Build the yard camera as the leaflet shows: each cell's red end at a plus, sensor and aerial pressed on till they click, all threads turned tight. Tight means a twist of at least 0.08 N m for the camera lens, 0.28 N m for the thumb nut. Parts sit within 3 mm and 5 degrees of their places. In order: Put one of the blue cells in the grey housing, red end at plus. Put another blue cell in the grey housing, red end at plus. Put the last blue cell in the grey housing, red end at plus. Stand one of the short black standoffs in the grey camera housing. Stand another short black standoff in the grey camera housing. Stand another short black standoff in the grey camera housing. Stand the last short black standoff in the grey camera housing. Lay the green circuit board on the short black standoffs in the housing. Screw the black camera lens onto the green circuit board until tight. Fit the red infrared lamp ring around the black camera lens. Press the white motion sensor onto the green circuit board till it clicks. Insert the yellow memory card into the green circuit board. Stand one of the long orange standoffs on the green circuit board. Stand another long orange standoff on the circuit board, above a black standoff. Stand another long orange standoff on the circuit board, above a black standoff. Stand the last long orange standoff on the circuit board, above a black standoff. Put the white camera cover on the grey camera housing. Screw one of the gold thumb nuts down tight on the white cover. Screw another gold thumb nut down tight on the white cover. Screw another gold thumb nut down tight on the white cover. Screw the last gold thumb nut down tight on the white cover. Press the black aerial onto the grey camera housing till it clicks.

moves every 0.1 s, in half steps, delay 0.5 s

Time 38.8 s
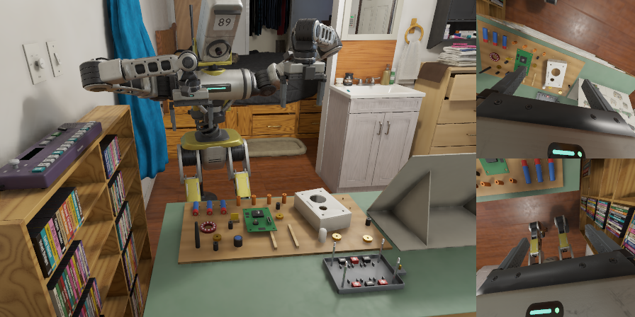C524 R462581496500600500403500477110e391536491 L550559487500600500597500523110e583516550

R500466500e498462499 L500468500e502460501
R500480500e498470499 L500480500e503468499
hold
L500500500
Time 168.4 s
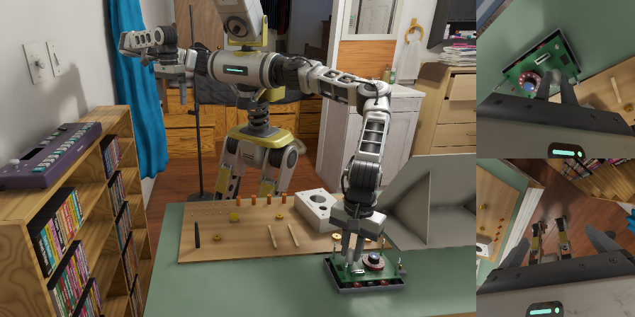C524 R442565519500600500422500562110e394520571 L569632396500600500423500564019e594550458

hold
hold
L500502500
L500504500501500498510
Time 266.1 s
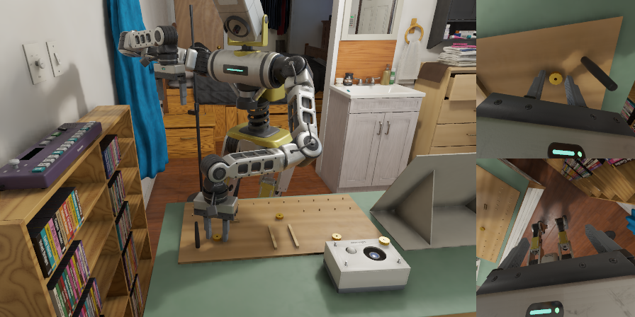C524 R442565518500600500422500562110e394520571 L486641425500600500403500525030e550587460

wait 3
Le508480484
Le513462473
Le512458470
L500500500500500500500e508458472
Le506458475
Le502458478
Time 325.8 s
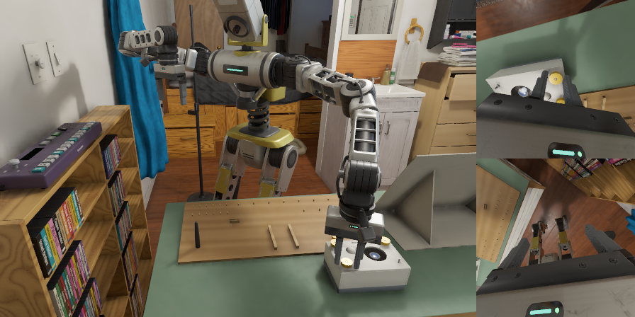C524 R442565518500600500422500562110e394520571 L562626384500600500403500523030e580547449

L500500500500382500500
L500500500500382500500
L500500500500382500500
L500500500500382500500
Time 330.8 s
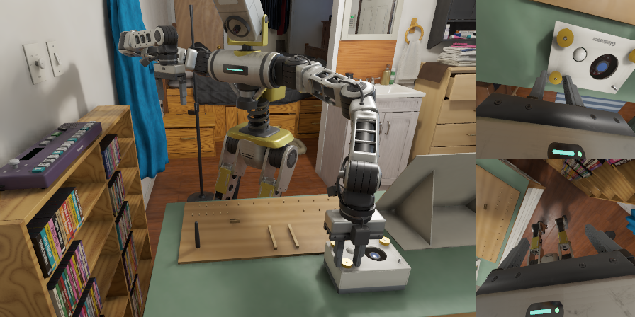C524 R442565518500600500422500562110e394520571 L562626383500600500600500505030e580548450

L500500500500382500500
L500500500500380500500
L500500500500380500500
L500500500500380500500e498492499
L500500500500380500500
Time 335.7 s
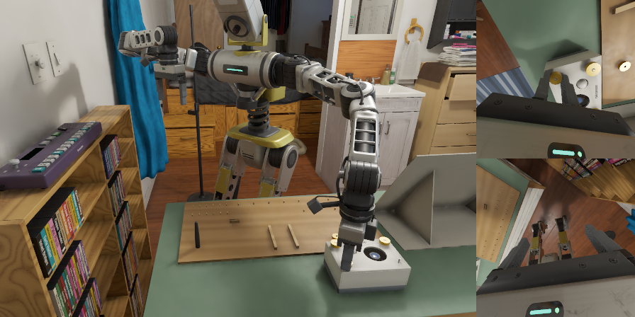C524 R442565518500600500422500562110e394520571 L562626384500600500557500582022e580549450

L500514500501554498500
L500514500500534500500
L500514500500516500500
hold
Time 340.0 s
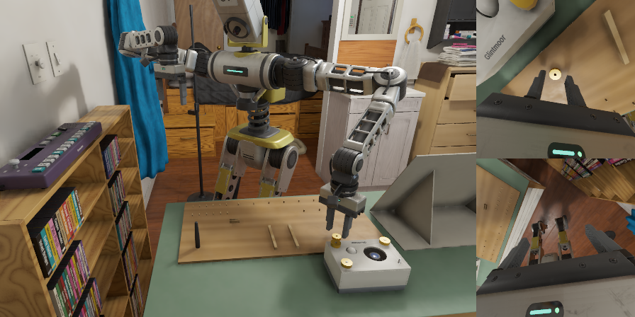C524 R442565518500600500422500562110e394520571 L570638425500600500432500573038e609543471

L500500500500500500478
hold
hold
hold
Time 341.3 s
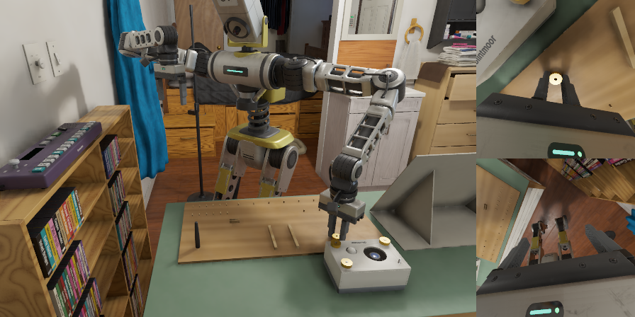C524 R442565518500600500422500562110e394520571 L570641425500600500432500573023e608543470

L530466450500414500500
L529476447500412500500
L529480447500410500500
L530480446500410500500
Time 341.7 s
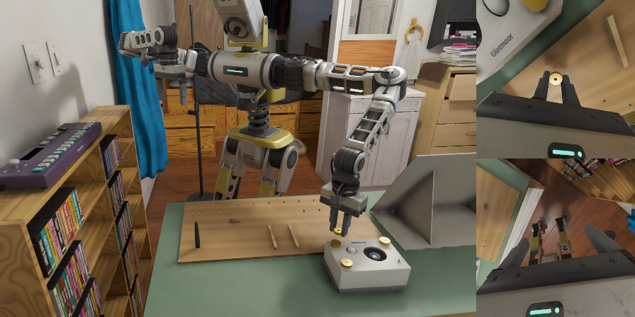C524 R442565518500600500422500562110e394520571 L572632423500600500422500563023e611542473

L530480446500410500500
L529478447500410500500
L531478448499410497500
L530478446498410499500
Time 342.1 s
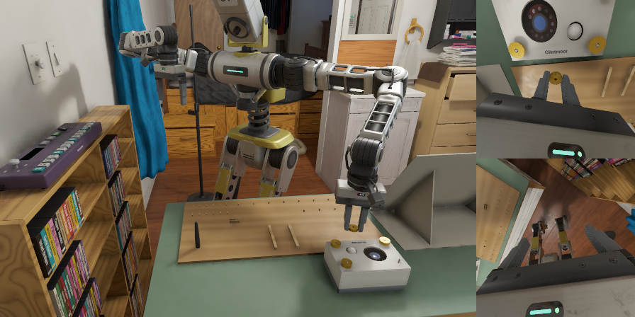C524 R442565518500600500422500562110e394520571 L578625412500600500400500505023e609542471

L530480446498412499500
L530484450500414500500
L525490454500422500500e460504467
L519502467498442499500
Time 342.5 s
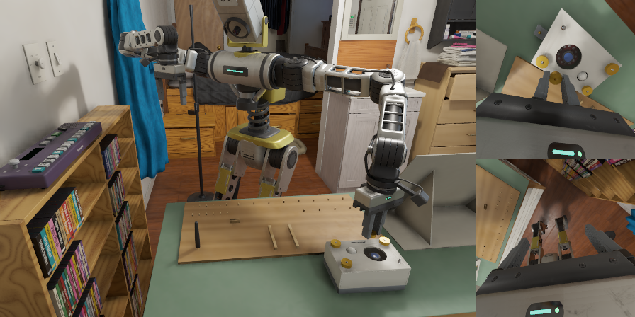C524 R442565518500600500422500562110e394520571 L585620401499600500419500441023e604544466

L512510477499464497500
L508510491501484498500
L502504497500496500500
L500500500
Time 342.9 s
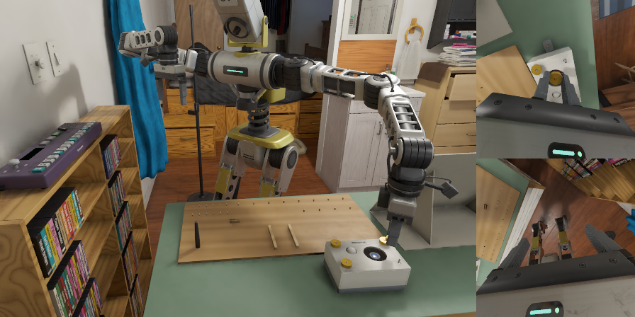C524 R442565518500600500422500562110e394520571 L591616390499600500472500404023e596545459

hold
hold
hold
hold
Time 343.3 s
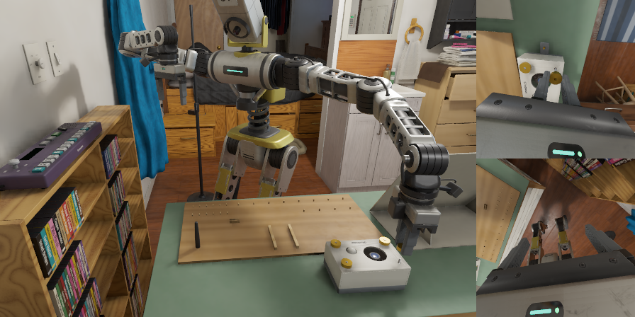C524 R442565518500600500422500562110e394520571 L593618386500600500494501400023e592546456

L500510500
L498520499
L497524501
L500524500
L502526501
L500526500
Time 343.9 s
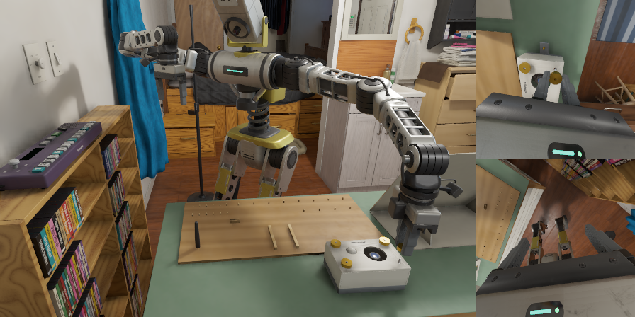C524 R442565518500600500422500562110e394520571 L593618386500600500494500400023e592547456

L500516500
hold
L498502499
hold
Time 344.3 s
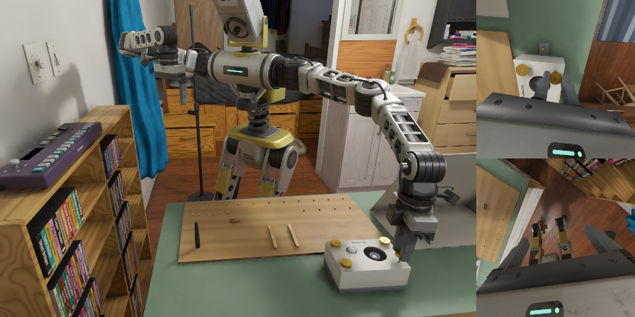C524 R442565518500600500422500562110e394520571 L593623386500600500494500400023e591549455

L498502499499506502500
L498502499499544502500
L498502499500586500500
L498502499500606500500
L498502499500610500500
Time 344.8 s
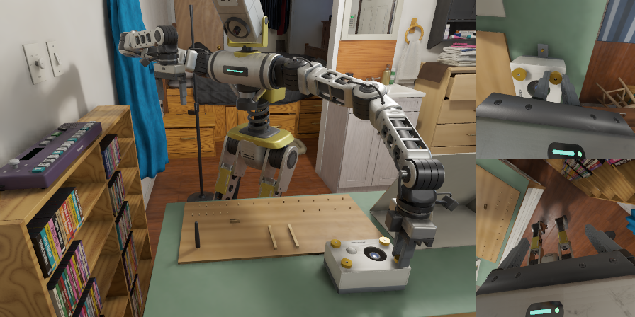C524 R442565518500600500422500562110e394520571 L593626386500600500494500400023e590550455

L498502499500610500500
L498502499500610500500
L498502499500610500500
L498502499500610500500
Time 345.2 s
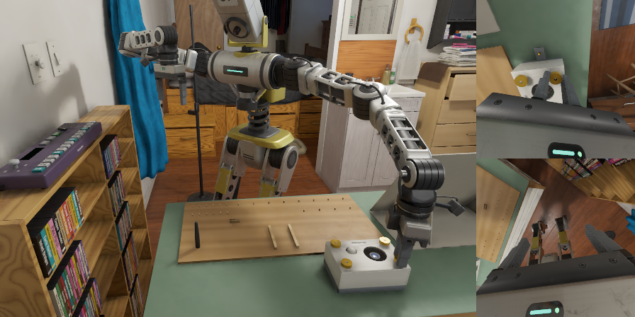C524 R442565518500600500422500562110e394520571 L593626386500600500454500411023e590550455

L498502499500610500500
L498502499502610501500
L498502499502610501500
L498502499500610500500
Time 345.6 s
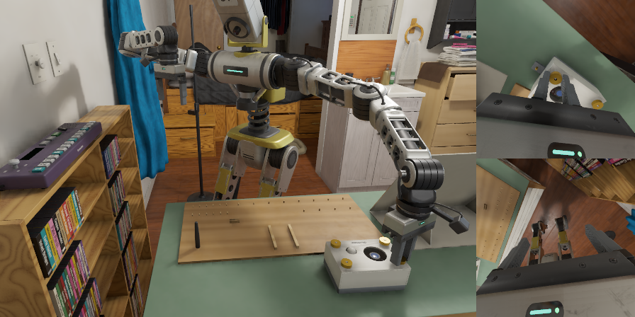C524 R442565518500600500422500562110e394520571 L593626386500600500404500472023e590550455

L500502500500610500500e501494498
L500502500500610500500
L498502499500610500500
L498502499502610501500
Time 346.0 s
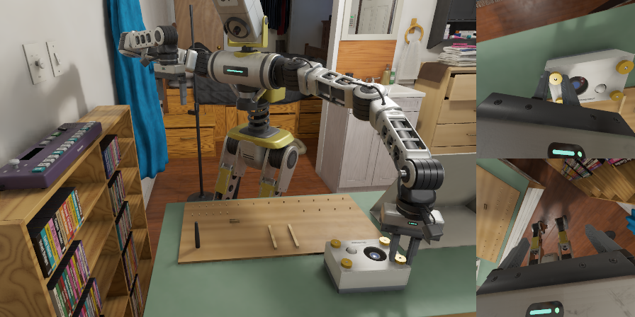C524 R442565518500600500422500562110e394520571 L593626386500600500414500550023e590551455

L498502499502610501500
L500502500500610500500
L500502500500610500500
L500502500500606500500
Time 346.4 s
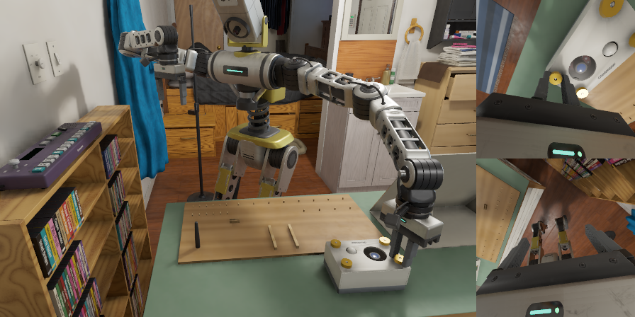C524 R442565518500600500422500562110e394520571 L593626386501600500477500597023e590550455

L498502499500588500500
L498502499501564498500
L498502499500538500500
L500502500500518500510
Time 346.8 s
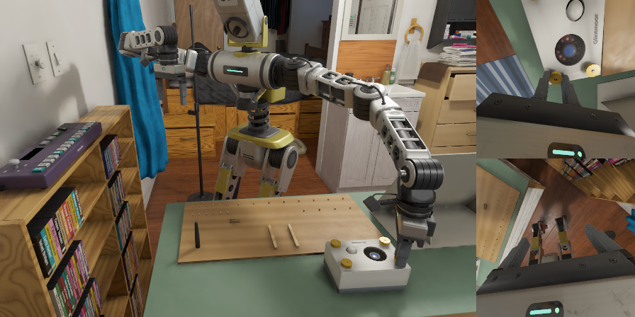C524 R442565518500600500422500562110e394520571 L593626386500600499555500583023e591551455

L500502500500506500506
hold
hold
hold
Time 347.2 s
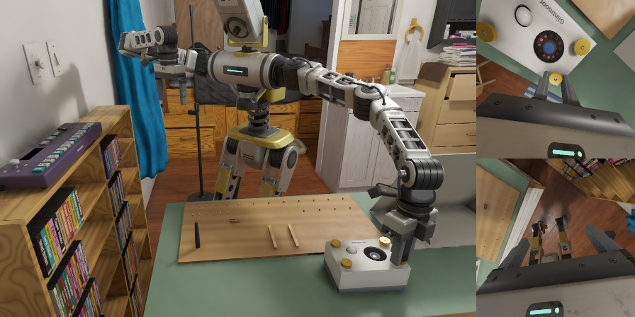C524 R442565518500600500422500562110e394520571 L593626386500600500592500540023e591551455

hold
L500498500500454500500
L500498500500408500500
L500498500500390500500
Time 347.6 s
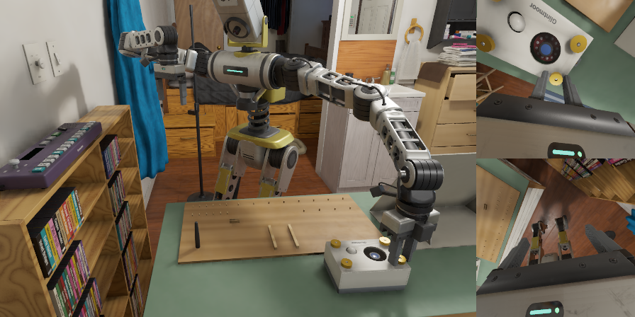C524 R442565518500600500422500562110e394520571 L593626386500600500594500535029e591551455

L500500500500388500500
L498500499500386500500
L500500500500388500500
L500500500500388500500e498496499
L500500500500388500500
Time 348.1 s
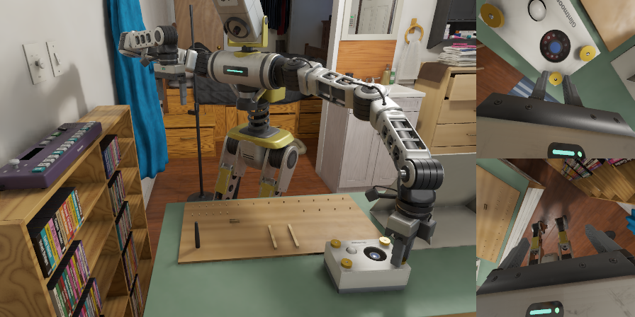C524 R442565518500600500422500562110e394520571 L593626386500600500563500578029e591551456

L500498500500388500500
L500500500500388500500
L500500500500388500500
L498500499500388500500
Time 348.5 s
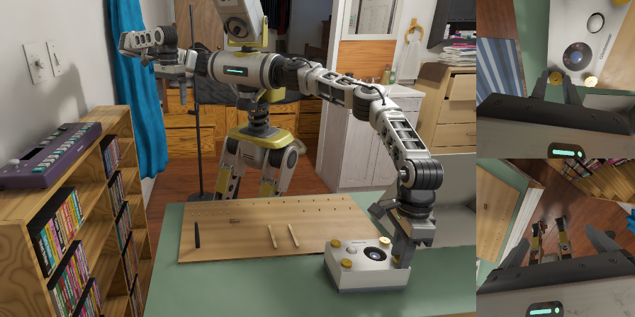C524 R442565518500600500422500562110e394520571 L593626386500600500484500599029e590551455

L500500500498388499500
L500500500498388499500
L502500501500386500500
L500500500500386500500e496494495
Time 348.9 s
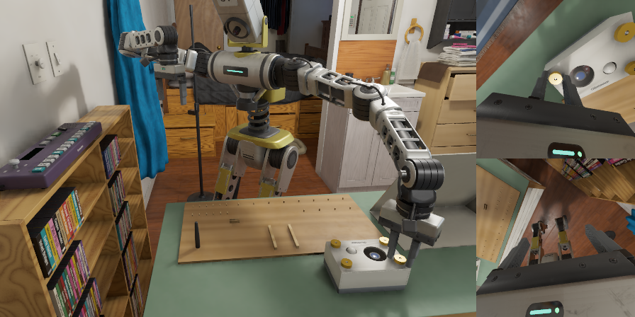C524 R442565518500600500422500562110e394520571 L593626386500600500417500555029e590551455

L500500500500388500500
L500500500500388500500
L502500501500388500500
L500500500500388500500
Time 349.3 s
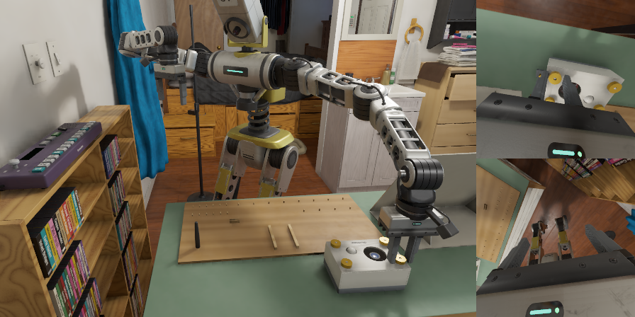C524 R442565518500600500422500562110e394520571 L593626386500600500403500475029e590551455

L500500500500388500500
L500500500500388500500
L500500500500388500500
L500500500500392500500
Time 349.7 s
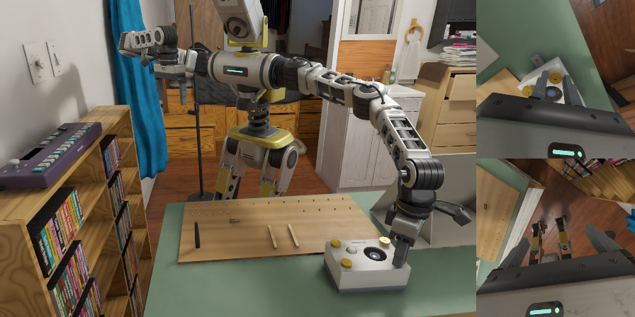C524 R442565518500600500422500562110e394520571 L593626386500600500453500412029e590550455

L500500500500412500500
L500500500500434500500
L500500500500460500500
L500500500500482500492
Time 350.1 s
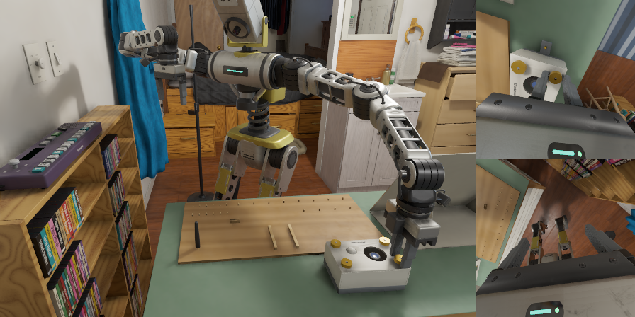C524 R442565518500600500422500562110e394520571 L593626386500600500524500403029e590550455

hold
hold
hold
L500500500500508500500
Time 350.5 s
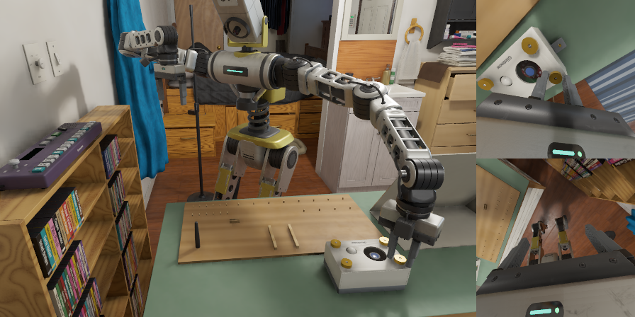C524 R442565518500600500422500562110e394520571 L593626386500600500576500435029e590550455

L500500500500546500500
L500500500500588500500
L500500500500608500500
L500500500500612500500
L500500500500612500500
